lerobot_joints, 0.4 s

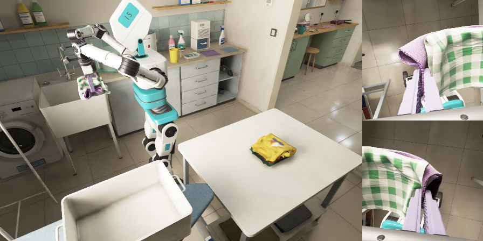R joints 137 32 -109 93 -46 88 56, 421 -108 407, 0 17 -98, 0 -98 -17, 6. L joints 132 34 -103 94 -50 91 -121, 419 109 407, 0 -18 -98, 0 -98 18, 7. Torso joints 399. Base. Camera 474 1350 952, -37 -73 -57, -88 47 -3
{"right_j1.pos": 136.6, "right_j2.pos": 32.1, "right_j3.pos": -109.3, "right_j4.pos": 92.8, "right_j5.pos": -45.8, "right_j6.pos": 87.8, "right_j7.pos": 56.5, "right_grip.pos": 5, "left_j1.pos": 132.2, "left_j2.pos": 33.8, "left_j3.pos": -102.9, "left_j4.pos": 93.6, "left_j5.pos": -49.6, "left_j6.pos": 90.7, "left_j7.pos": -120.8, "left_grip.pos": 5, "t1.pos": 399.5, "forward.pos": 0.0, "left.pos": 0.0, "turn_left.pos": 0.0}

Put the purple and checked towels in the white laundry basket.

{"right_j1.pos": 136.7, "right_j2.pos": 32.2, "right_j3.pos": -109.3, "right_j4.pos": 92.9, "right_j5.pos": -45.8, "right_j6.pos": 87.8, "right_j7.pos": 56.7, "right_grip.pos": 5, "left_j1.pos": 132.2, "left_j2.pos": 33.9, "left_j3.pos": -102.8, "left_j4.pos": 93.7, "left_j5.pos": -49.6, "left_j6.pos": 90.7, "left_j7.pos": -120.9, "left_grip.pos": 4, "t1.pos": 399.5, "forward.pos": 18.2, "left.pos": 0.0, "turn_left.pos": -0.1}
